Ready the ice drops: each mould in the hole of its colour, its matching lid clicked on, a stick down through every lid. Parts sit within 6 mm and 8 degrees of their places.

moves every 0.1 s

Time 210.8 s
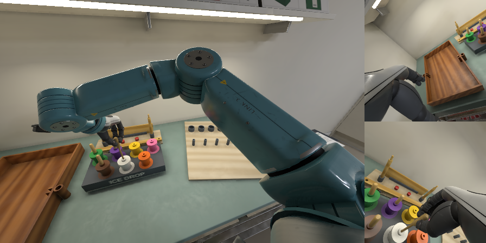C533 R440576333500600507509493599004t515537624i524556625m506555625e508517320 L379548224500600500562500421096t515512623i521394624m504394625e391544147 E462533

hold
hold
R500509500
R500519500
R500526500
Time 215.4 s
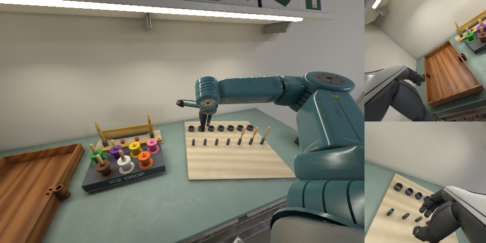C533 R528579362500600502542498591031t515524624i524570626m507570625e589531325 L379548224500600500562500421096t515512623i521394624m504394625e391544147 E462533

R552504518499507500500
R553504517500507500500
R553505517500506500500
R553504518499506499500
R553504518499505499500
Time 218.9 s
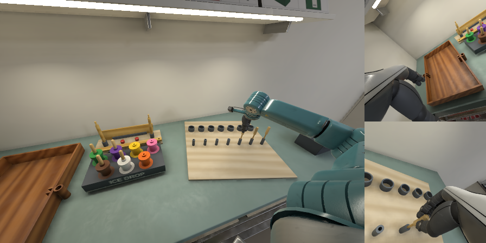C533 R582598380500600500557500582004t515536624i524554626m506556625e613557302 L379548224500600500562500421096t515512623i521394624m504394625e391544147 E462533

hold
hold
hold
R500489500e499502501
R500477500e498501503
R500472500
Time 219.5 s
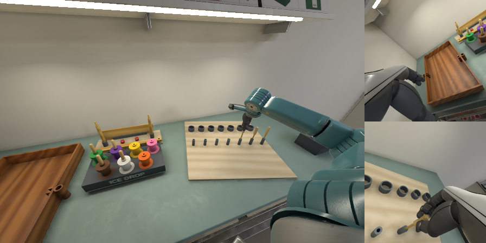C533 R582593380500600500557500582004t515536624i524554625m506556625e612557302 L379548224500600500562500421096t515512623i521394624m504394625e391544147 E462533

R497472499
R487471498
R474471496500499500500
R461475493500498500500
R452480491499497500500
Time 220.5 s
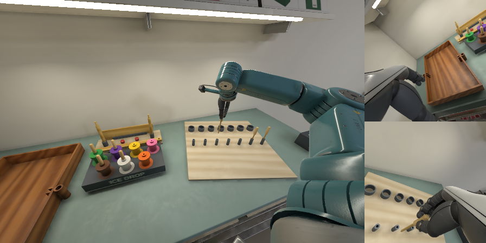C533 R543572373501600500550499587004t515536624i524554625m506556625e597536321 L379548224500600500562500421096t515512623i521394624m504394625e391544147 E462533

R446492490500494501500e466471518
R446493490499494501500
R446494490499494500500
R446495490500494500500
R445495490500494501500
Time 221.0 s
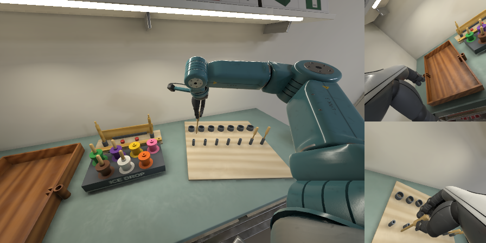C533 R514568367501600500540500592004t515536624i524554625m506556625e576523330 L379548224500600500562500421096t515512623i521394624m504394625e391544147 E462533

R446495490500494501500
R446495490500494500500
R445495490500494500500e452485502
R445496490500495501500
R446496490500495501500
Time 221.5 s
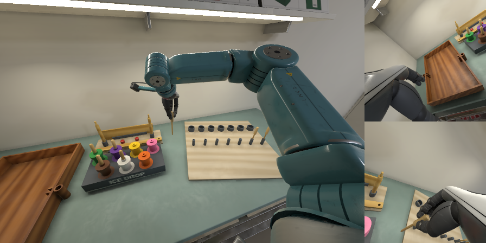C533 R485566362500600500531500595004t515536624i524554625m506556625e551515332 L379548224500600500562500421096t515512623i521394624m504394625e391544147 E462533

R446497490500495500500
R446497490500495500500
R446499490501496501500
R447500491501496501500
R450501491
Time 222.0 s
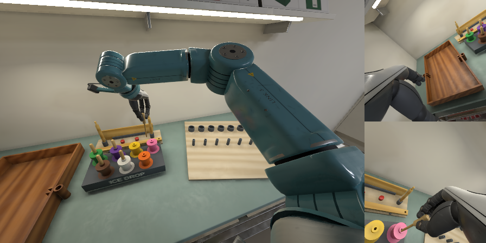C533 R457565357500600500523500597004t515536624i524554625m506556625e524515328 L379548224500600500562500421096t515512623i521394624m504394625e391544147 E462533

R460504493
R472507495
R486505498
R495502499
R500500500500499501500
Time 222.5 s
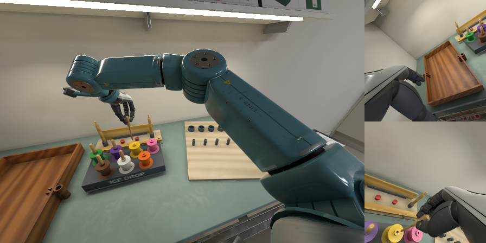C533 R444567354500600500522500597004t515536624i524554625m506556625e511518322 L379548224500600500562500421096t515512623i521394624m504394625e391544147 E462533

hold
hold
R499507500502500499500
R498514499504500498500
R498516499503500498500
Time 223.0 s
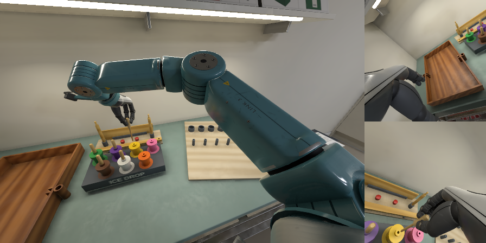C533 R443570354501600502521497598004t515536624i524554625m506556625e511519323 L379548224500600500562500421096t515512623i521394624m504394625e391544147 E462533

R499513500
R500513500
R500513500
R500509500
hold
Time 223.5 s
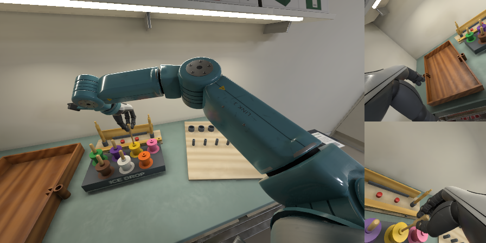C533 R443576354502600504522496598004t514536624i524554625m506556625e510522323 L379548224500600500562500421096t515512623i521394624m504394625e391544147 E462533

hold
hold
R500509500
R501519500
R501527500
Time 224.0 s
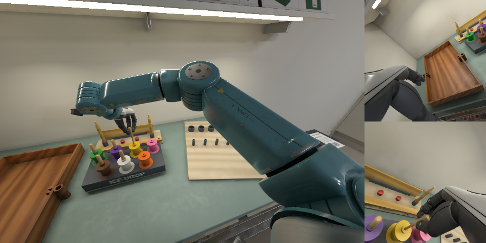C533 R443582354502600504521496598004t514536624i524554625m506557625e510524324 L379548224500600500562500421096t515512623i521394624m504394625e391544147 E462533

R500528500
R499525500
R500519500
R500513500
R500508500
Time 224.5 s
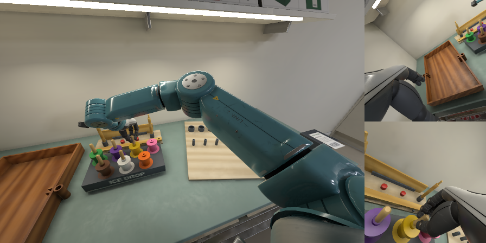C533 R443592354502600504522496598004t514536624i524554625m506557625e509529325 L379548224500600500562500421096t515512623i521394624m504394625e391544147 E462533

hold
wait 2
Rt501505499i499498499m500498499
R500499500t500501500i500499500m500499500
Rt500499500i500501500m500501500
R500499500t500499500i500502500m500502500
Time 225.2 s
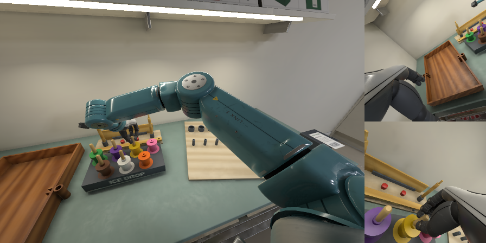C533 R443592354502600504521496598006t514535625i524555626m506557626e509530325 L379548224500600500562500421096t515512623i521394624m504394625e391544147 E462533

Rt500498500i500502500m500502500
Rt500497500i500503500m500503500
Rt500492500i500510500m500508500
Rt501490500i500513500m500511500
Rt501493500i500510500m500508500
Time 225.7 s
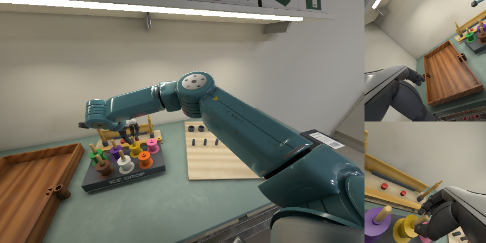C533 R443592354502600504521496598023t514528625i524565626m506566626e509530325 L379548224500600500562500421096t515512623i521394624m504394625e391544147 E462533

hold
hold
R500486500
R501472500
R506463501
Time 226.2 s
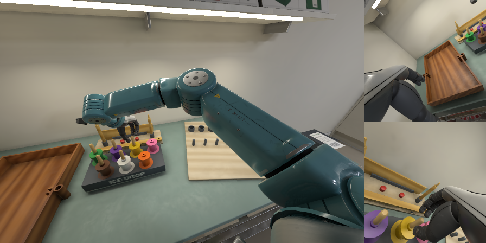C533 R443586354502600504521496598030t515524625i524570626m506570626e510527325 L379548224500600500562500421096t515512623i521394624m504394625e391544147 E462533

R513462502500501499500
R527469505500502500500
R542481507500504500500
R551493509500505500500e544488514
R553500509499505500500
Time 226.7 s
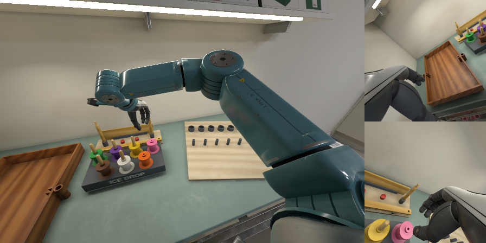C533 R460573357502600504526496596030t515524625i524570626m506570626e525518329 L379548224500600500562500421096t515512623i521394624m504394625e391544147 E462533

R554504509499506500500
R554504509499507500500
R554504509499507500500
R554504509499507499500
R554504509499508499500
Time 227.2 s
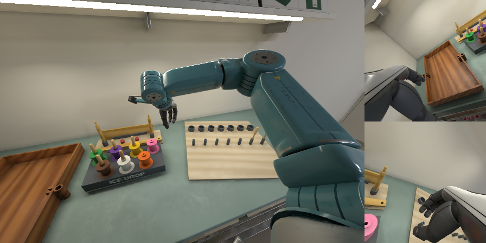C533 R489575362501600503537497593030t515524625i524570626m506570626e551519334 L379548224500600500562500421096t515512623i521394624m504394625e391544147 E462533

R554504509500509500500
R554504510500509500500e545509495
R554504509499508500500e543510492
R553504509499508500500e544511489
R553504509499509500500
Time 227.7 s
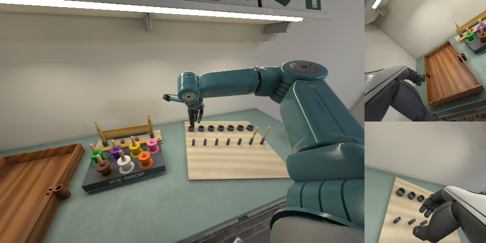C533 R514577366501600502550498587030t515524625i524570626m506570626e576524331 L379548224500600500562500421096t515512623i521394624m504394625e391544147 E462533

R554504509500509500500
R554504509500508500500
R554504509500508500500
R554504509499508499500
R554504509500508500500
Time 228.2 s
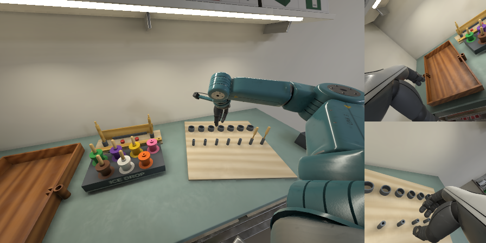C533 R546580371500600501563499577030t515524625i524570626m506570626e596537321 L379548224500600500562500421096t515512623i521394624m504394625e391544147 E462533

R554504509500508500500
R554504509500507500500
R553504509500507499500
R553504509500506499500
R554504509500505500500
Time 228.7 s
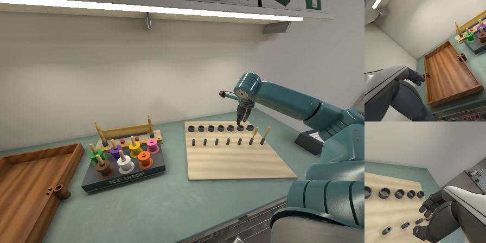C533 R575582376500600500573500568030t515524625i524570626m506570626e608549310 L379548224500600500562500421096t515512623i521394624m504394625e391544147 E462533

R553506509500505500500
R550509508500504499500
R538513507e507514486
R525516505
R512511502
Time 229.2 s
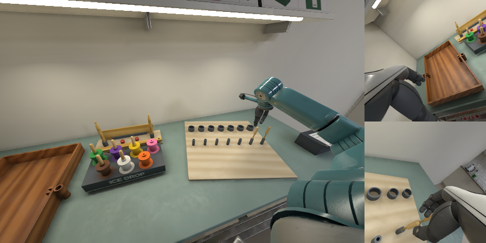C533 R596586380500600499576500565030t515524625i524570626m506570626e613556302 L379548224500600500562500421096t515512623i521394624m504394625e391544147 E462533

R504505500
hold
hold
hold
R501506500t500504500i500496500m500496500
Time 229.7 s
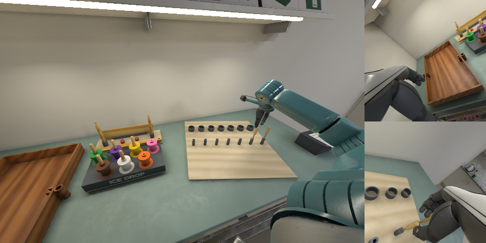C533 R598588380500600500576500565030t515524625i524570626m506570626e613557301 L379548224500600500562500421096t515512623i521394624m504394625e391544147 E462533

R501513499t500506500i500494500m500494500
R501517499t500506500i500494500m500494500
R500516499t500505500i500494500m500494500
R500514500t500504500i500494500m500494500
R500511500t500505500i500494500m500494500
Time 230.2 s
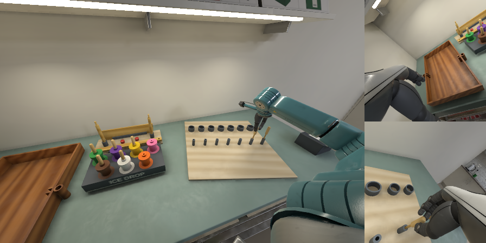C533 R598596380501600500576500565014t515532625i524561626m506561626e614557300 L379548224500600500562500421096t515512623i521394624m504394625e391544147 E462533

R501507500t500505500i499494500m500494500
Rt500505500i499494500m500494500
R500500500t500500499m500493499
Rt500505498i500497498m500498498
Rt501510497i499497498m500498498
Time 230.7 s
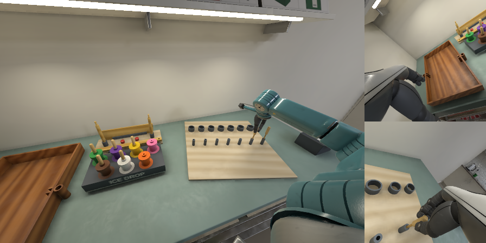C533 R599598380500600500576500565006t515533625i524555626m507554626e614558299 L379548224500600500562500421096t515512623i521394624m504394625e391544147 E462533

hold
hold
Rt501508498i499496499
Rm499497498
hold
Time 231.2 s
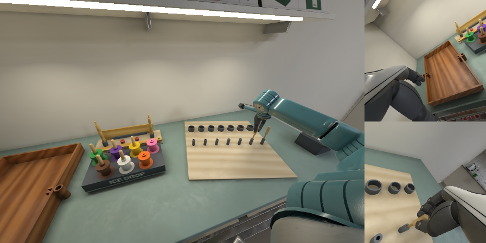C533 R599598380500600500576500565005t516536624i524557626m506556626e614558299 L379548224500600500562500421096t515512623i521394624m504394625e391544147 E462533

Rt500507498i499495498
Rm500497499
hold
hold
hold
